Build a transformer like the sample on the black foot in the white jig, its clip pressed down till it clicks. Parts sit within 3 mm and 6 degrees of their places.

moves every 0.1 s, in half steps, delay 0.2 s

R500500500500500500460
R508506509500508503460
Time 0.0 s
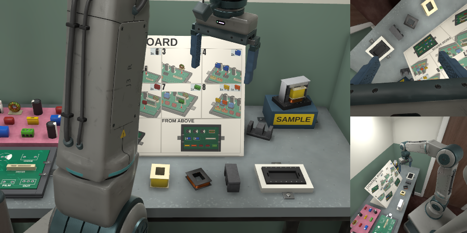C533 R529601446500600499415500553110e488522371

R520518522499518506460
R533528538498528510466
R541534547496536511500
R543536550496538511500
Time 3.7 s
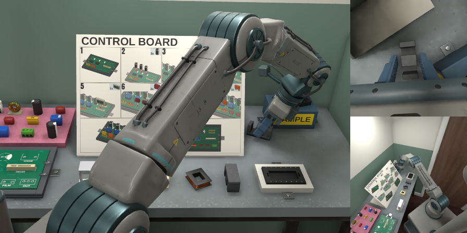C533 R564665488462591518542500591040e530573423

hold
hold
hold
R500490497500498500500
R501470494500494500500
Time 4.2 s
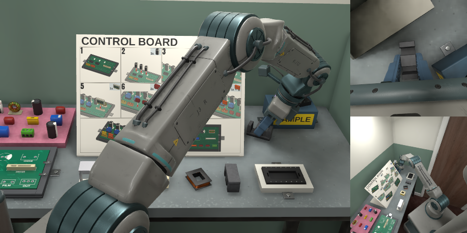C533 R564665488462591518542500591027e530573423

R504450473500486500500
R509444441500478500500
R514454409500474500500
R515470395500472500500
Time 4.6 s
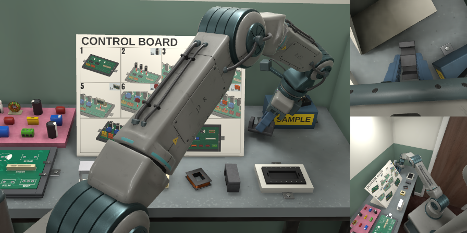C533 R564660487461591516538500592027e530571421

R518484388500470500500e503458462
R516494387498468501500
R518502385498470501500
R517506388500470500500
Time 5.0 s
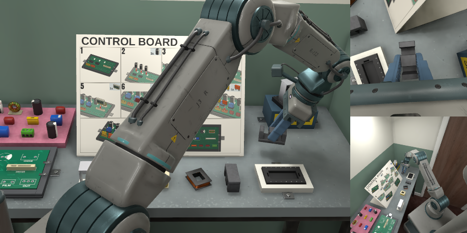C533 R567654464459591508518499598027e530560413

R515516408500474500500
R509524438500482500500
R505524471497490500500
R501514489
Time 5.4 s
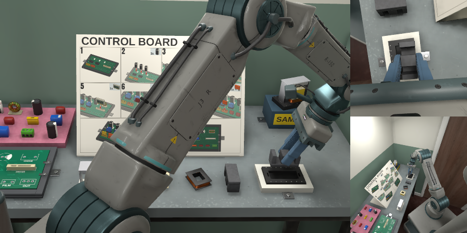C533 R570656445458591500499499600027e532555406

hold
hold
hold
R501504502
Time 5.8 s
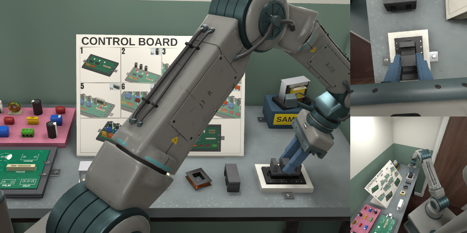C533 R570658442458591498496500600027e533556406

R500510503
R500514503
R500514500501502502500
R500512500
R500512500
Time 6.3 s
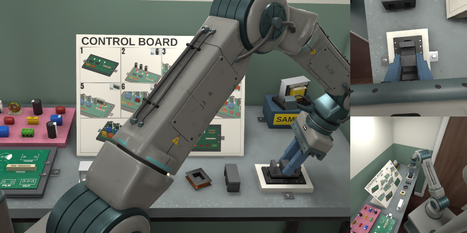C533 R570660443458591498496500600027e533557407

hold
hold
R500502500
hold
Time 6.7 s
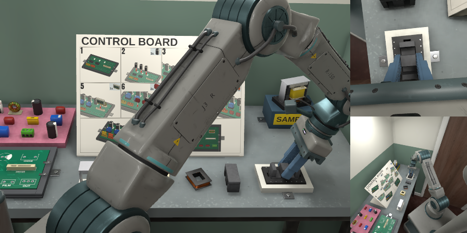C533 R570662443458591499497500600027e534558407

hold
R499502498500500500540
R499502498500500500540
R500502500500500500532
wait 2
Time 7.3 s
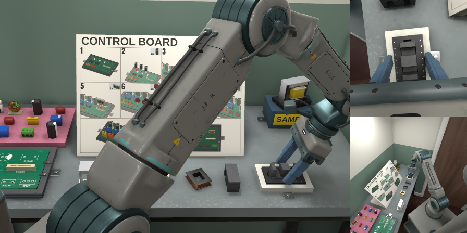C533 R570663442458591499497500600067e534558407

hold
R500488500
R500468500
R483450498502494496500
